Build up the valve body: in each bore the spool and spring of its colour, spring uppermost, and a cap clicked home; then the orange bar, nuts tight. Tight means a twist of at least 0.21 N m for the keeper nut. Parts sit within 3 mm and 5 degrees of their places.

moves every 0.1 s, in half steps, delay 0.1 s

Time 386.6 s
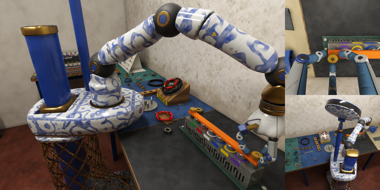C524 R581593347500600500493500600038t500473647i523514646m476514646e519503391

R500500500501380498500t500505500i497498500m504498500e490498483
R500500500501388498500t500505500
R499500502500428500500t500505500i497498500m504497500
R500498500500472500500t500505500i497498500m504497500
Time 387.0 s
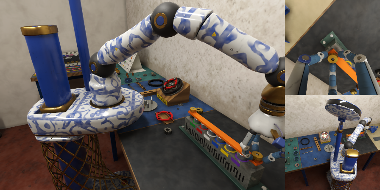C524 R580594347500600500428500570030t500478647i520512646m480512646e517503388

Rt500505500i497498500m504497500
Rt500500499i497498501m504498500
R498500499500508500500t500501499i501500500m501500499
R498500499500548500500t500505498i495497498m506497497
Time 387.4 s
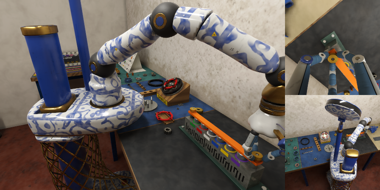C524 R581593347500600500428500569026t500480647i518511647m482510647e517503387

R500500500499592502500t500510497i490494495m510494495
R500500500499616502500t500511496i488493494m512491494
R500500500499622502500t500511495i488493494m513490493
R500498500500622500500m512490493
